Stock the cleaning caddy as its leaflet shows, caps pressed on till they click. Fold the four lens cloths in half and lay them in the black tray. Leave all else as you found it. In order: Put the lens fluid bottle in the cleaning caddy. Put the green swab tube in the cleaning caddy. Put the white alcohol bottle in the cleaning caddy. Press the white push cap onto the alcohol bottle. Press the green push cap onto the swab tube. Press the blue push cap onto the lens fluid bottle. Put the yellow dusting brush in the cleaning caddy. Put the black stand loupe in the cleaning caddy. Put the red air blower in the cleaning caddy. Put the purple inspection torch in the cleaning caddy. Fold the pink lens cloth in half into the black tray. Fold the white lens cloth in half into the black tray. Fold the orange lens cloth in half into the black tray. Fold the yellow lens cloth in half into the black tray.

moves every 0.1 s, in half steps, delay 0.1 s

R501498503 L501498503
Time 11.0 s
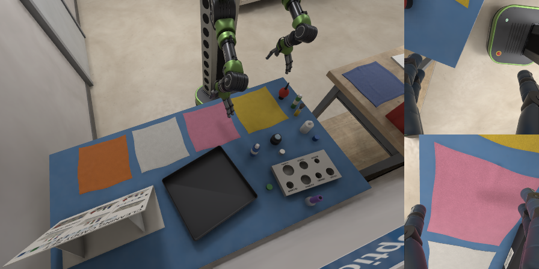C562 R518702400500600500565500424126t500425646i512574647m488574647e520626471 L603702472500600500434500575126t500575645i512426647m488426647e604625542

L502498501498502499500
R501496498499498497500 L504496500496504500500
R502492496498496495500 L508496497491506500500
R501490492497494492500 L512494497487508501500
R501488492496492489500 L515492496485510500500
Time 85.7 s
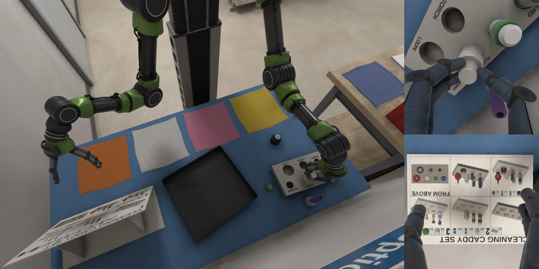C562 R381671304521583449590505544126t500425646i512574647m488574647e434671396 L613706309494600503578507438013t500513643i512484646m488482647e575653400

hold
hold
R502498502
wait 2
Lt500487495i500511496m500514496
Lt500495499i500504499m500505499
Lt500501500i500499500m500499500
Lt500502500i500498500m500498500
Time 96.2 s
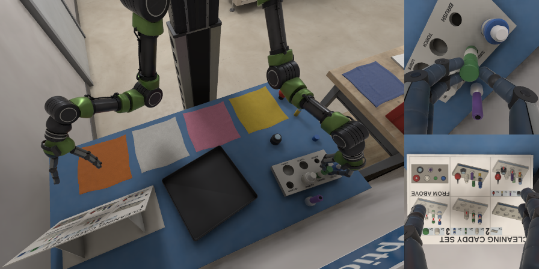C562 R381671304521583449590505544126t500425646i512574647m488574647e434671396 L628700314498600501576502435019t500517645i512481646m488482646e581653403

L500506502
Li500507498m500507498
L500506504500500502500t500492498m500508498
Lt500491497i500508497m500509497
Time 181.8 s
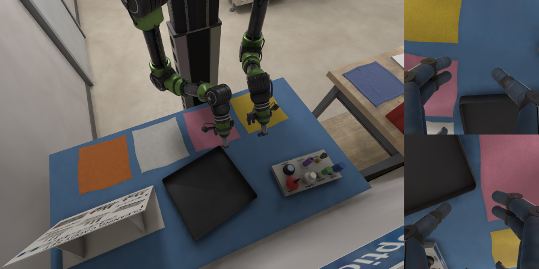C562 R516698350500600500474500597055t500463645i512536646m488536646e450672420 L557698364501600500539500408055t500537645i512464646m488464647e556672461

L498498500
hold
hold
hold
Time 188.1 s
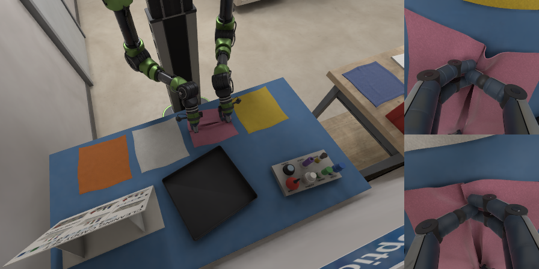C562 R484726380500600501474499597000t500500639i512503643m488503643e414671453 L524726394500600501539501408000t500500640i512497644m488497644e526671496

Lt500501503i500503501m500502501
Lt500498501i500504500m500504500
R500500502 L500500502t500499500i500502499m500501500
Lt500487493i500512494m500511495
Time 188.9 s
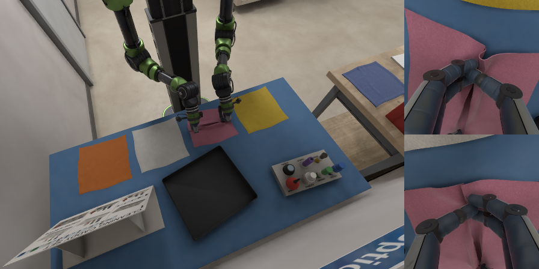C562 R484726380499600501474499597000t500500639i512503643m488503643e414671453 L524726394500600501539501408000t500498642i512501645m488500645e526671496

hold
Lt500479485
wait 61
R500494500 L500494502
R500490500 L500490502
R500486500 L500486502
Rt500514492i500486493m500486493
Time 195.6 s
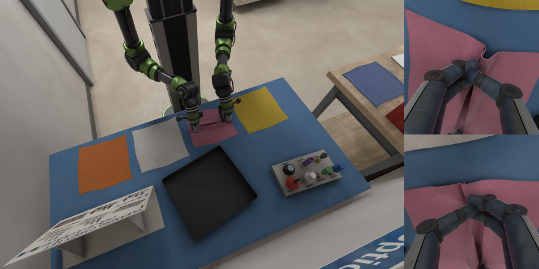C562 R484725380499600501474499597000t500501639i512503643m488503643e414671453 L525725394500600501539501408000t500498642i512501645m488500645e526671496

hold
Ri500486493m500486493
Rt500490507i500505504m500505504 L498498502
Rt500493507i500502504m500502504 Lt500507503i500495501m500496501
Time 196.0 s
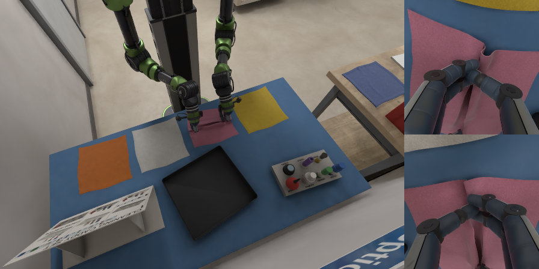C562 R484724380499600501474499597000t500501639i512503643m488503643e414671453 L525724394500600501539501408000t500498642i512501645m488500645e526671496

Ri500500502m500500502 L500498502t500508504i500494502m500495502
Rt500500502i500496500m500496500 Lt500505502i500496501m500497501
Rt500504501i500495500m500495500 Lt500502500i500500499m500501499
Rt500509496i500493497m500493497 Lt500505501i500497500m500499500
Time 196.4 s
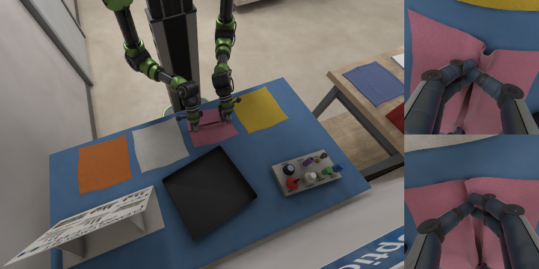C562 R484724380499600501474499597000t500495646i512504647m488504647e414671453 L525724394500600501539501408000t500501643i512498646m488497646e526671496

Rt500520488i500483491m500483491 Lt500504501i500498500
Rt500529479i500475485m500475485 Lm500499500
Rt500527481
Rt500525483i500478487m500478487 Lt500504501i500498501
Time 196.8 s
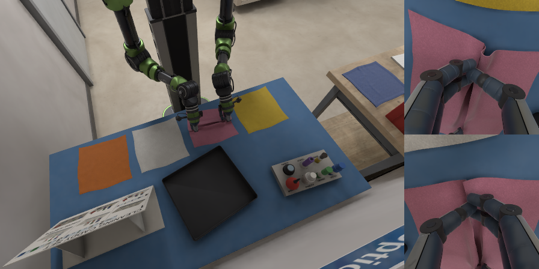C562 R484724380499600501474499597000t500501643i512500645m488500645e414671453 L525724394500600501539501408000t500501642i512498646m488497646e526671496

hold
Li500497501m500498501
R500496502t500519487i500483490m500483490 L500496502t500507502i500494501m500496501
R500490502t500501497i500501497m500501497 L500490502t500517503i500484502m500486502
R500482502t500480502i500515500m500515500 L500484500t500528503i500478502m500475502
R500478502t500474503i500521501m500521501 L500480500t500526502i500475501m500476501
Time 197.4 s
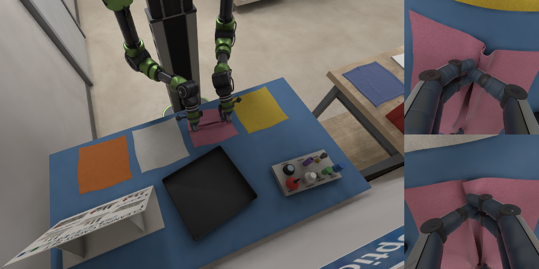C562 R484723380499600501474499597000t500499642i512502645m488502645e414671453 L525723394500600501539501408005t500512644i512489647m488490647e526671496

R500476500i500519502m500519502 L500476500t500515500i500484500
R500474500498500500500t500484502i500517502m500517502 L502476500m500493499
R500474500 L502474500t500501500
R502474502t500496500 L502474500498500500500i500500499
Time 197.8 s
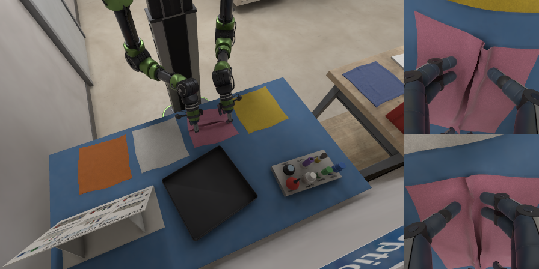C562 R484719380500600501474499597033t500473646i512524647m488524647e415671452 L525719394500600501539501408044t500531645i512470647m488471647e526671495

R502474502i500503500m500503500 L500476502t500499501i500501500m500501500
R500478502 L500478502i500501500
R500482500 L500484502t500499500
Lt500499500
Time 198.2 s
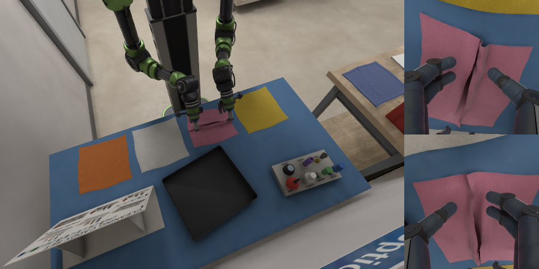C562 R484715380500600500474500597040t500471646i512528647m488528647e415671452 L525715394500600500539500408042t500531645i512471647m488471647e526671495

Lt500499500i500501500m500501500
Lt500499500
L500498502
hold
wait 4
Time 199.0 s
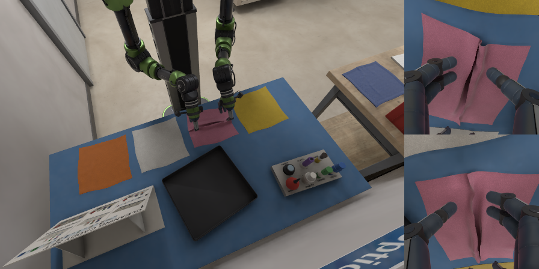C562 R484714380499600500474500597040t500471646i512528647m488528647e415671452 L525715394500600500539500408040t500529645i512472647m488472647e525671495

hold
Lt500502501i500498500m500498500
Lt500513504i500487503m500487503
Lt500529504i500472503m500475503
Lt500538500i500461500m500462500
Lt500529497m500466497
Lt500519496i500480496
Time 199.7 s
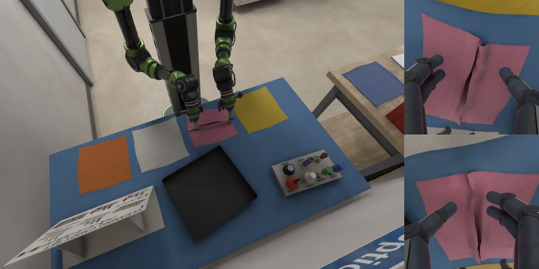C562 R484714380499600500474500597040t500471646i512528647m488528647e415671452 L525715394500600500539500408104t500562649i512439650m488441650e525671495

hold
hold
hold
Rt500498501i500502501m500502501
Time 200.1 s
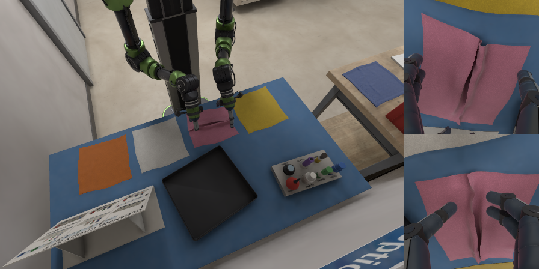C562 R484714380499600500474500597040t500471646i512528647m488528647e415671452 L525715394500600500539500408126t500575646i512426647m488426647e525671495

Rt500486503i500513503m500513503
Rt500472504i500525503m500525503
Rt500463500i500538500m500538500
Rt500468497i500534497m500534497
Rt500480496
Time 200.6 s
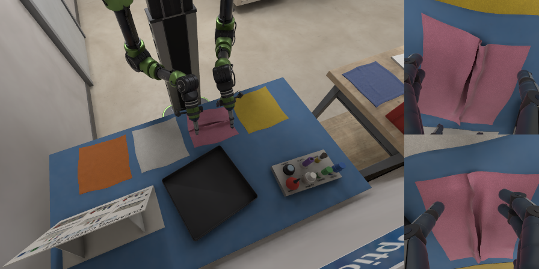C562 R484714380499600500474500597103t500439649i512559650m488559650e415671452 L525715394500600500539500408126t500575646i512426647m488426647e525671495

hold
hold
hold
R498500504t500508500i500492500m500492500 L500500500t500492500i500508500m500508500
Rt500511500i500488500m500488500 L500502500t500488500i500512500m500512500
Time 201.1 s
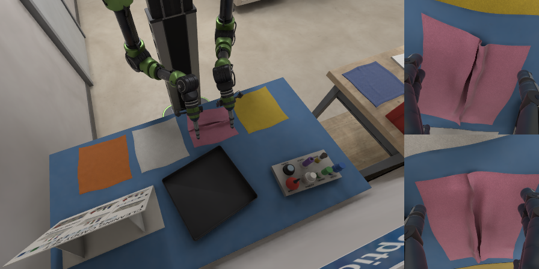C562 R484714380499600500474500597126t500426646i512573647m488573647e415671452 L525715394500600500539500408126t500575646i512427647m488427647e525671495

R500502504t500511499i500490499m500490499 Li500511499m500511499
R500504504t500510499i500491499m500491499 L500502500t500490499i500510499m500510499
R500504504t500510499i500490499m500490499 L500504500t500490500i500511500m500511500
R500504504500502498500t500512500i500489500m500489500 Lt500489500i500512500m500512500
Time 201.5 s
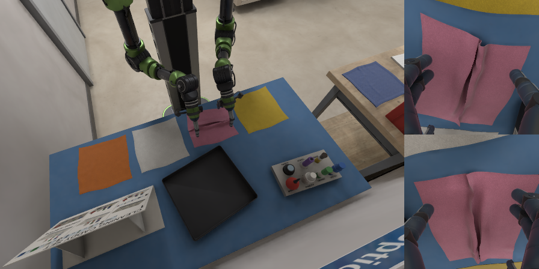C562 R484715380499600500474500597102t500440646i512559647m488559647e415671452 L525715394500600500539500408101t500560646i512442646m488442647e525671495

R500502504t500512500i500488500m500488500 L500504500t500489500i500512500m500512500
R500504504t500512500i500488500m500488500 L500504500500502500500t500489500i500512500m500511500
R500504504t500512500i500488500m500488500 Lt500489500i500512500m500512500
R500504506t500512500i500488500m500488500 L500504500t500489500i500512500m500512500
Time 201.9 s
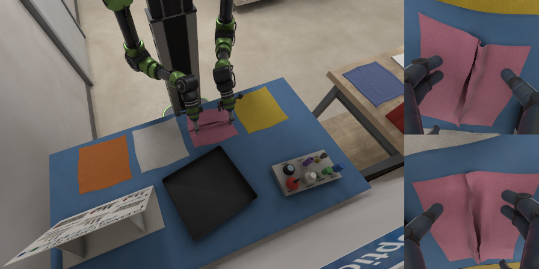C562 R484716381500600500475500597073t500455645i512545647m488545647e414671453 L525716393500600500539500408073t500547646i512456647m488456647e525671495

R500502506500502500500t500503500i500497500m500497500 Lt500489500i500512500m500512500
R500502504t500513498i500490499m500490499 L500504500t500488500i500512500m500512500
R500502504t500501500i500499500m500499500 Lt500488500i500506500m500506500
R500504504t500513498i500490499m500490499 L500504500t500494500i500505500m500505500
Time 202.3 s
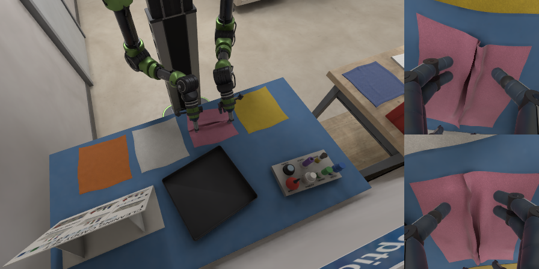C562 R484717381500600500476500597051t500466645i512535646m488535646e414671453 L526717393500600500539500408046t500533646i512470647m488470647e525671495

Rt500499501i500499501m500499501 Li500501500m500501500
R498504504 L500504500t500493498i500506499m500507499
R498504504500502500500t500495501i500502500m500502500 Lt500497500i500503500m500503500
Ri500501500m500501500 L500504502t500493498i500505499m500505499
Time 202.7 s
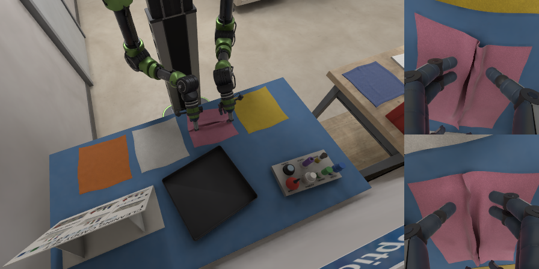C562 R484717381500600500476500597048t500468645i512532647m488532647e414671453 L526717393500600500539500408034t500526645i512474646m488474646e525671495

R500502504 Lt500501500i500500501m500499500
R500504504 L500504500502500500500i500499500m500499500
R500504504 L500504500t500503501
R500504504500502500500 L500504500
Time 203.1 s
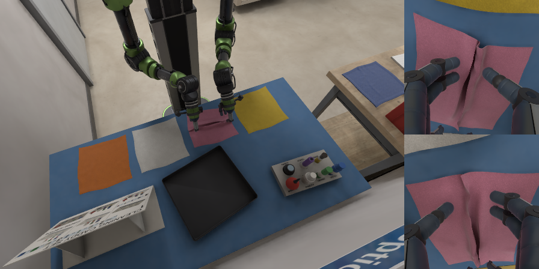C562 R484718382500600501477500597050t500466645i512533647m488533647e414671453 L526718393500600501539501408032t500525645i512475647m488475646e525671494

L500502500
R498504504 L500502500
R498504504 L500502500
R498504504 L500504500
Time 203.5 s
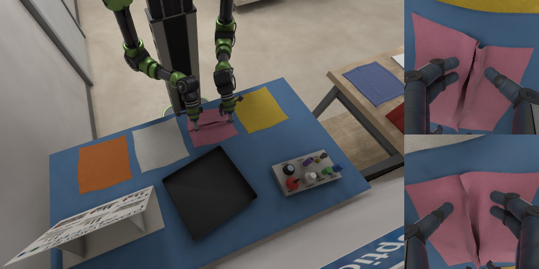C562 R484719382500600501478499597050t500466645i512533647m488533647e414671453 L526719393500600501539501408034t500526646i512475646m488475646e525671494

R500502504500502500500
R500502504 L500504500
R500504504
R500504506 L500504500
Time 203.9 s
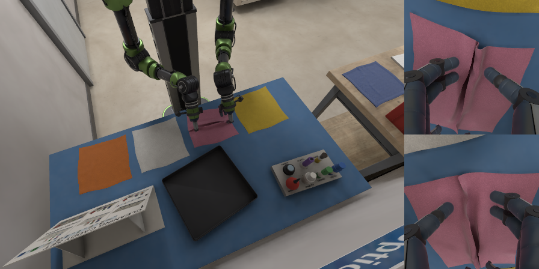C562 R484719383500600501479499598050t500466645i512533647m488533647e413671453 L526720392500600501539501408034t500526646i512475646m488475646e525672494

R500504506
R500502504500502500500 L500504500
R500502504
R500502504 L500504500
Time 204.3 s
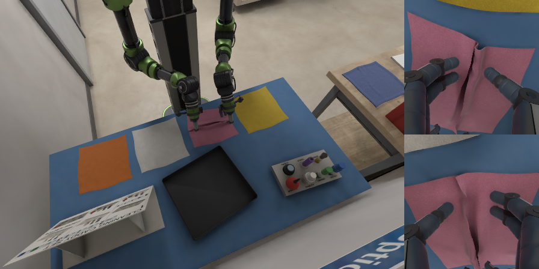C562 R484720383500600501479499598050t500466645i512533647m488533647e413671453 L526720392500600501539501408034t500526646i512475646m488475646e525672494

hold
hold
hold
R500504502 L500502502
R500508500 L500506502
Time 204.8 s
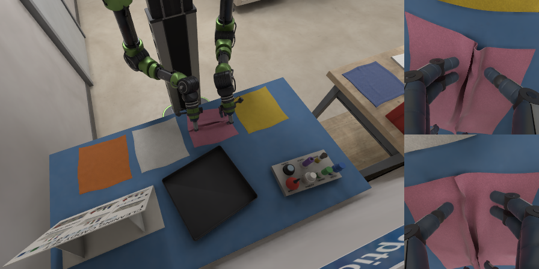C562 R484721383500600501479499598050t500466645i512533647m488533647e413671453 L526721392500600501539501408034t500526646i512475646m488475646e525672493

R500512500 L500510502
R498512500 L500510502
R498512502 L500510502
R498512502 L500512502
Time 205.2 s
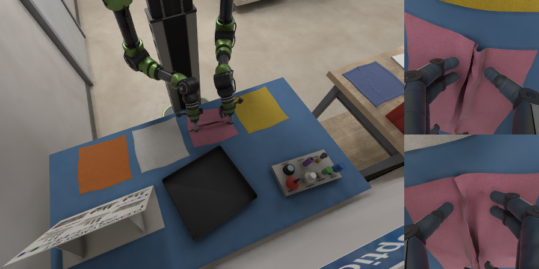C562 R484723383500600501479499598050t500466645i512533647m488533647e413671453 L526723392500600501539501408034t500526646i512475646m488475646e525672494

R500512502 L498512502
R500512502 L498512502
R500512502 L500510502
R500510500 L500510502
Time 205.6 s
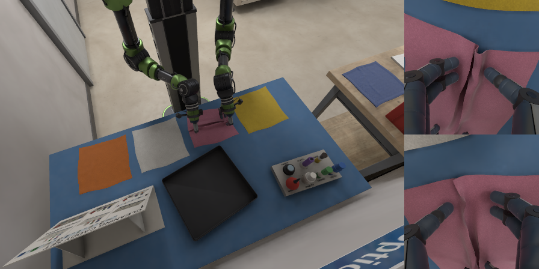C562 R484725383500600501479499598050t500466645i512533647m488533647e413671453 L526725392500600501539501408034t500526646i512475646m488475646e525672494

R500506500
hold
hold
Rt500504500i500496500m500496500 Lt500496500i500504500m500504500
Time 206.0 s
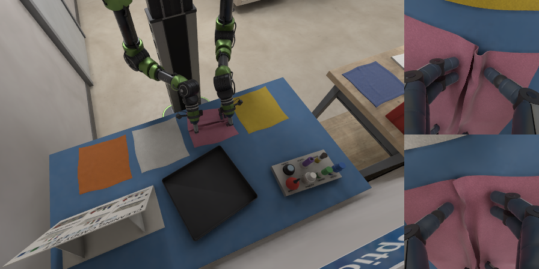C562 R484726383500600501480499598050t500466645i512533647m488533647e413671453 L526726392500600501539501408034t500526646i512475646m488475646e525671494

Rt500512500i500488500m500488500 Lt500490500i500510500m500510500
Lt500497499i500502500m500502500
Rt500512500i500487500m500487500 Lt500493498i500504499m500504499
R498504502500500502500t500503499i500497499m500498499 Lt500493498i500504499m500504499
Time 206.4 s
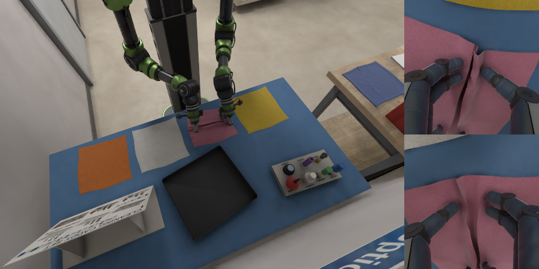C562 R484726383500600501480499598031t500477646i512528647m488523647e413671453 L526726392500600501539501408024t500522645i512480646m488480646e525671494

Rt500504499i500493499m500497499 Li500504499
R500504500500500500500t500506498i500491498m500496499
Lt500498500i500502500
Lt500498500m500502500
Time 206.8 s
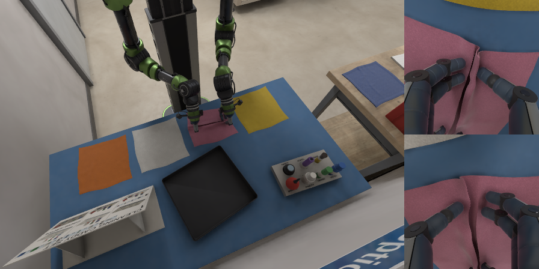C562 R484726383499600501480498598024t500482644i512526647m488519646e413671453 L526726392500600501539501408014t500515644i512484645m488484646e525672494

Li500502500
Ri500494499m500499500 Lt500498500i500502500m500502500
Rt500501500 Li500502500
Rm500498499 Lt500498500i500502500m500502500
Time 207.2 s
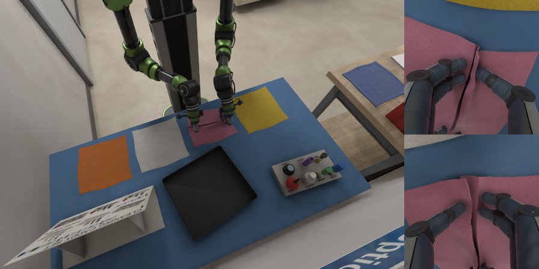C562 R484726383500600501480499598018t500484644i512520646m488517646e413671453 L526726392500600501539501408010t500513644i512486646m488486646e525672494

Li500502500
Rt500502500 Lt500498500i500502500m500502500
Ri500498500m500499500
hold
Li500502500
Rm500499500 Lm500502500
